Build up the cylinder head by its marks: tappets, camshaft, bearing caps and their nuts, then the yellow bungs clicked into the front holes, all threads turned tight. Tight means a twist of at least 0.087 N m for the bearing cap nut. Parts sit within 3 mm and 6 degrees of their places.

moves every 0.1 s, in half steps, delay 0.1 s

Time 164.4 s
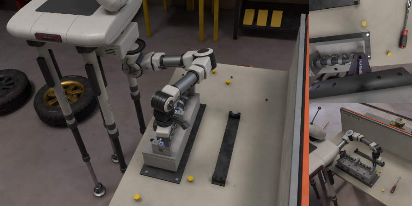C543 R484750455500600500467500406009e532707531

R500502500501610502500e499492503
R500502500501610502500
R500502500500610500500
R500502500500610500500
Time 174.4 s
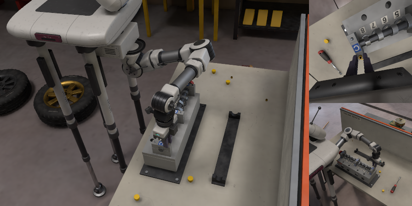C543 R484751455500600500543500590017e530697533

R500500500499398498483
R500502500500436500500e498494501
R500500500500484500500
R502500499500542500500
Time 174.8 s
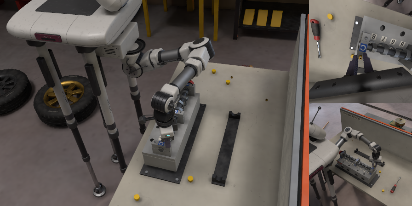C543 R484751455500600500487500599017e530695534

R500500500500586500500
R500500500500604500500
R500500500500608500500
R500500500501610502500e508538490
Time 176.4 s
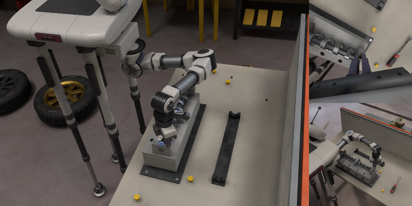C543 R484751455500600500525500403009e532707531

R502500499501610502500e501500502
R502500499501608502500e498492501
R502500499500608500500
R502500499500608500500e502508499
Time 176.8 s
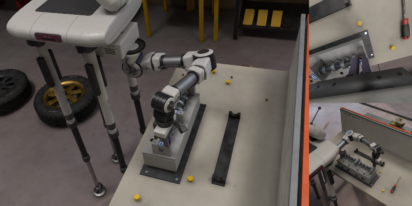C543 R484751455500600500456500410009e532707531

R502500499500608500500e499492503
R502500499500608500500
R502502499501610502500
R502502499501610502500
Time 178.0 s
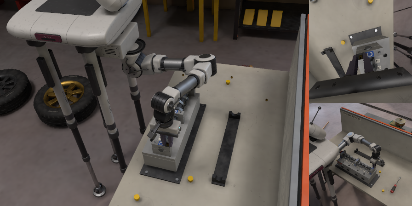C543 R484751455500600500407500537017e533713529

hold
R499498498500456500500
R500498500500410500500
R500500500500392500500
R500500500500392500500
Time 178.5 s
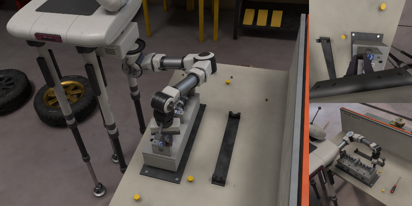C543 R484751455500600500400500506017e533711530

R502500499500390500500
R500500500500390500500
R500500500500392500500e494466509
R500500500500392500500
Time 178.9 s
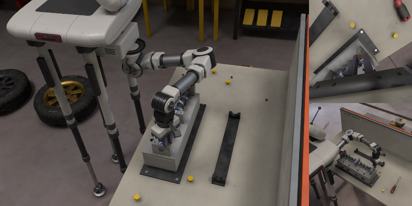C543 R484751455500600500433500425017e532705531

R500500500500390500500
R500500500500390500500
R500500500502392499500e495482503
R500500500502392499500e498496501
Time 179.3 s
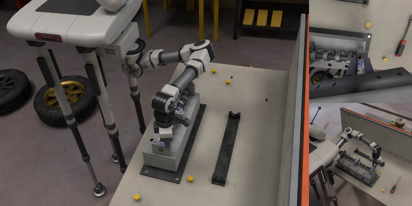C543 R484751455500600500508500400017e530698533

R500500500500392500500
R500500500499390498500e501502502
R500498500499390498500
R500500500500392500500e502504499
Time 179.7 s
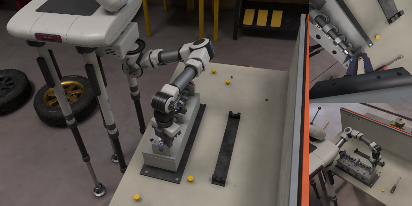C543 R484751455500600500577500437017e530696534

R500500500500392500500e503508498
R500502500500390500500e501504497
R500500500500390500500e501504497
R500498500500392500500
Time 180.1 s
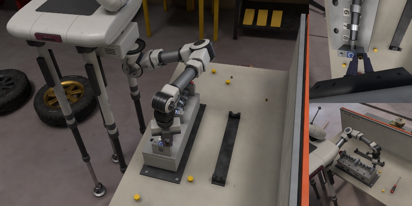C543 R484751455500600500600500502017e530697533

R500500500502392499500e499498498
R500500500501390497500e501506497
R500502500499390498500e500502500
R500500500500392500500e501502502
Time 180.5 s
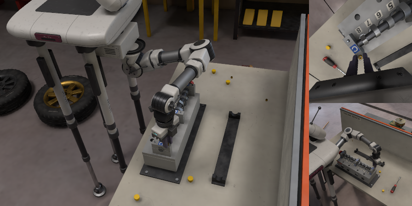C543 R484751455500600500560500580017e530697533

R500498500500392500500e498494501
R500500500500398500483e497494499
R500500500500436500500
R500502500500476500500
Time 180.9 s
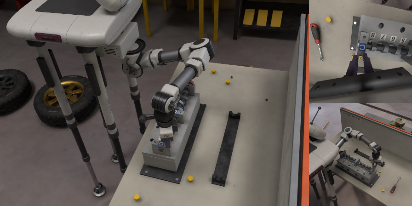C543 R484751455500600500490500599017e530696534

R500500500
hold
hold
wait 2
R500500500500544500500e506520494
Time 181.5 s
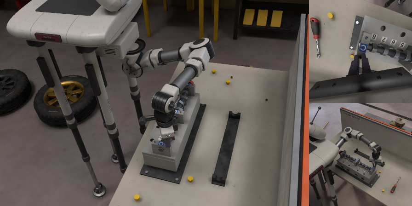C543 R484751455500600500486500599009e530696534

R500500500500588500500
R500500500500606500500
R500500500500606500500
R500500500500606500500
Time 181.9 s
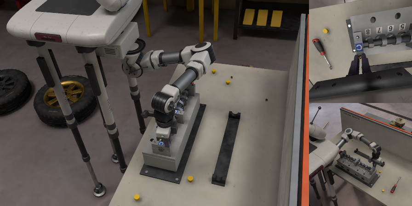C543 R484751455500600500536500593009e531701533

R500500500501606502500e506534491
R500500500501606502500
R500498500500606500500
R500498500500606500500e499494503
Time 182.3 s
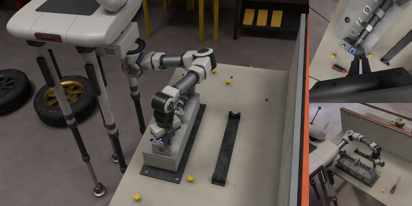C543 R484751455500600500591500541009e532707531

R500498500501606502500
R500498500501606502500
R500498500501608502500e499492503
R500498500498608501500
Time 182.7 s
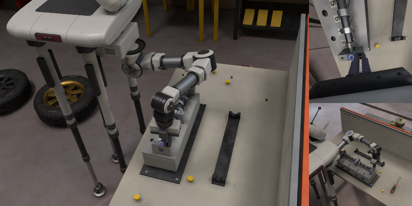C543 R484751455500600500596500474009e532709530

R500498500498606501500
R500498500501606502500e500500500
R500498500501606502500e499490503
R502498499500606500500
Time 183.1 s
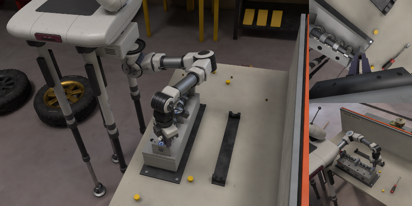C543 R484751455500600500540500408009e532708530

R502498499500606500500e501494504
R502498499500606500500e498486504
R502498499500602500500
R502498499501582502500
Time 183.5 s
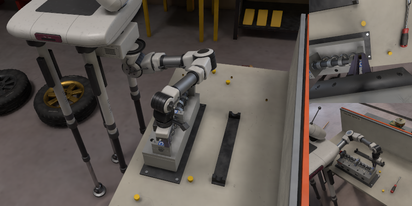C543 R484751455500600500473500404009e532707531

R502498499501560502500
R502498499500550500500e500500500
R502498499500548500500e497476507
R502498499500546500500
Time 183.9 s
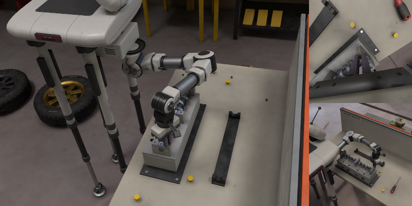C543 R484751455500600500423500436009e532709530

R502498499500544500500
R502498499500534500500
R500500500500492500500
hold
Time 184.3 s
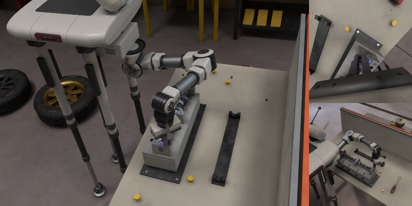C543 R484751455500600501408500461009e532708531

hold
hold
R500500500500500500500
R500500500500500500510
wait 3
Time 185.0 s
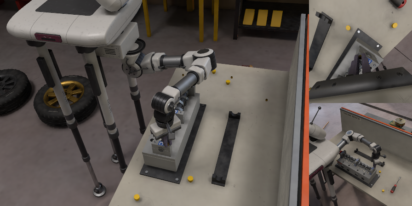C543 R484751455500600501411500454009e532707531

hold
hold
R500498500
R501482502500498500500
R509470506500494500509
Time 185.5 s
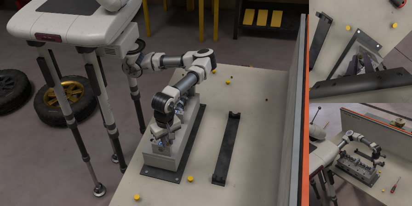C543 R484751455500600501411500454019e532707531

R533476524500480500500
R561492544500468500500
R579510558500460500500
R586522563500458500500
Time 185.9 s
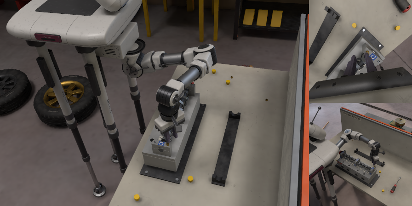C543 R491747460500600500418500442028e534705538

R588526564500458500500
R588526564500456500500
R588526564502456499500
R587526562502456499500
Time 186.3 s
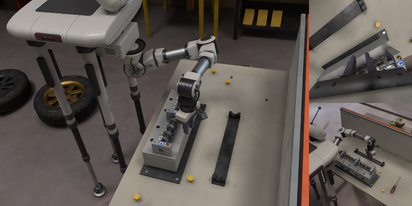C543 R510752474499600500441500419028e539708559

R587526562500458500500
R588526564500458500500
R588524564500456500500
R587524562502456499500
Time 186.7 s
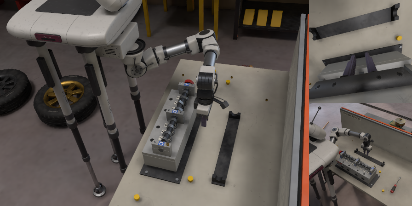C543 R528758487499600500469500405028e539711577

R588526564502458499500
R588526564500458500500
R588526564500456500500
R586526563502456499500
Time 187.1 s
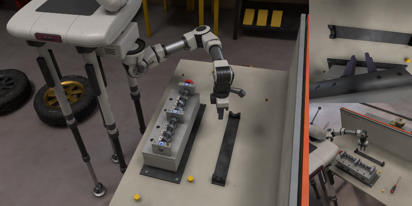C543 R547763501499600500501500400028e537714591

R587526562502458499500
R587526562499458498500
R588526564499456498500
R587526565502456499500
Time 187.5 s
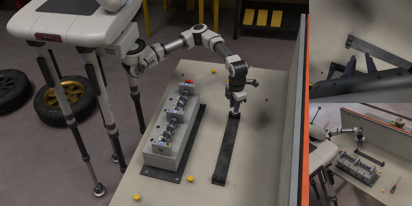C543 R566769515499600500533500406028e534717600

R587524562502458499500
R587526562500458500500
R588526564500456500500
R588526564502456499500
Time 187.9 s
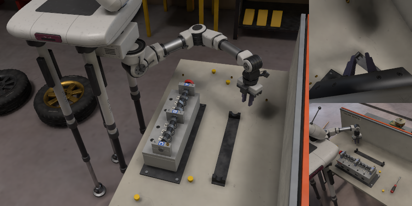C543 R585774529499600500561500421028e533719604

R587526562501458497500
R587526562501458497500
R586526560502458499500
R577528554502460499500
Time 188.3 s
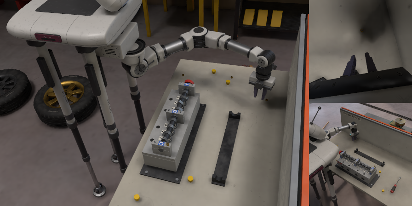C543 R603780543500600500583500445028e534722602

R552534535501472497500
R526536517501484497500
R508528504500492500500
R502516499500498500500
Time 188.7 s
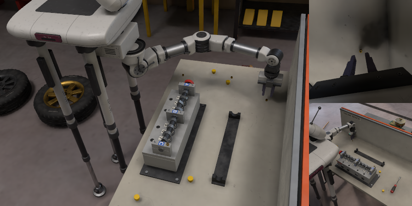C543 R615786552500600500593500464028e536726597

hold
hold
hold
R500512500500476500500
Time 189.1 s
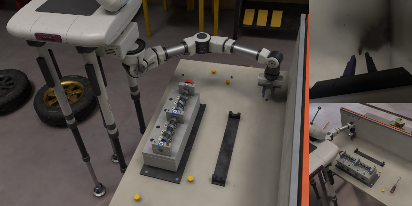C543 R615789552500600500594500465028e536727596

R500526500500458500500
R500532500500466500500
R500528500500484500500
R500516500
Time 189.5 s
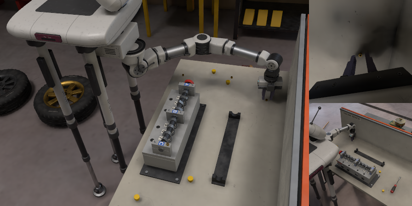C543 R615793552500600500599500485028e536729596

hold
R500500500
hold
R500500500500500500472
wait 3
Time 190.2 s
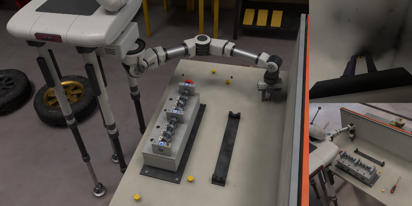C543 R615795552500600500599500487028e536730596

hold
hold
R500498500
R500482500500498500500
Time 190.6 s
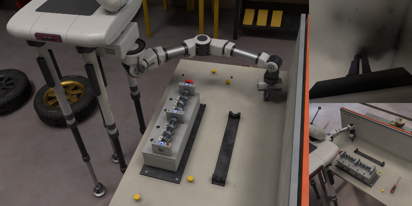C543 R615795552500600500599500487009e536730596

R493466497500494500500
R464456486500476500500
R433456472500458500500
R415456463500448500500e478482551
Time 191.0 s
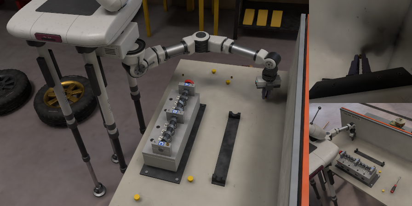C543 R612789550500600500600500495009e535727599

R406458457500444500500e480480542
R403462456501442502500e482476534
R402462457499442503500
R402458457498442501500
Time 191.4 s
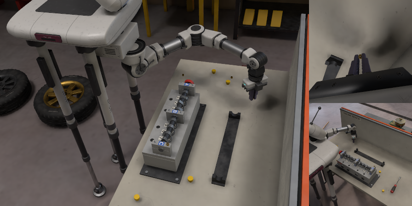C543 R591779540501600500592499539009e531722608

R401460456501442502500
R401458456501442502500
R403460456498442501500
R403460456498442501500
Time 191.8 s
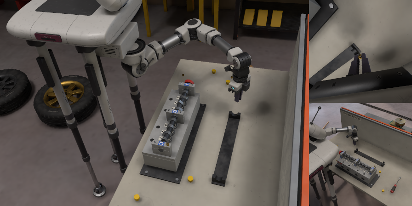C543 R572772532501600501571499570009e528715612

R402458457501442502500
R401458456501442502500
R402460455498442501500
R403460456498442501500
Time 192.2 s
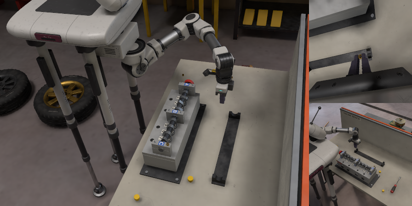C543 R549762522501600500531500595009e527707610

R403460456501442502500
R402460455501442502500e508468461
R402460455498442501500e511482459
R405460458498442501500e514486452
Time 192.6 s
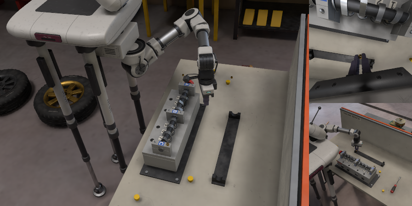C543 R528754512500600500488500599009e527697604

R405458458500442500500e517486443
R405460458501444502500e520492433
R413468460501446502500e512478435
R439492473500460500500
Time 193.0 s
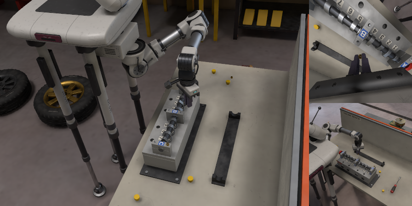C543 R510746504500600500453500589009e531694592

R467516486500476500500
R487522494
R498516497498496501500
hold
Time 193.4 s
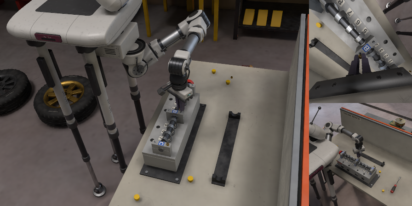C543 R501747500500600500436500577009e531690586

hold
hold
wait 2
R501502502
R501506502
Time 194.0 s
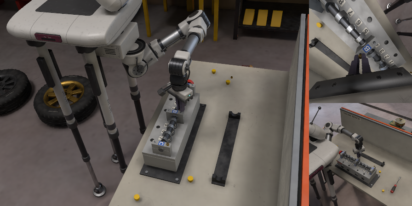C543 R501748500500600500436500577009e531691586

R501508502
R501508502
R501508502
R500508500
